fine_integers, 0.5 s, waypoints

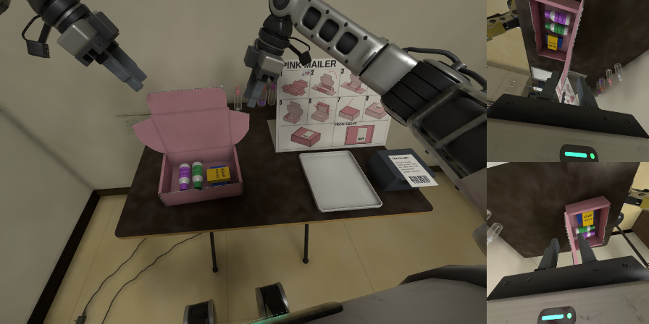R 553 -127 237, -1 34 -94, -100 4 2, 36. L 566 129 306, -4 -49 -87, 100 -4 -3, 36. Base. Head -12 50. Camera 115 -16 509, 63 -13 -77, -21 -98 0
55325,-12745,23668,-19946,20799,3733,3582,56570,12930,30648,19760,19115,-5533,3632,0,0,0,-2096,8721

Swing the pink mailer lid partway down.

55324,-12743,23653,-19944,20801,3724,3582,56289,10217,25950,19759,19117,-5535,3632,18,-7,-2,-2094,8721
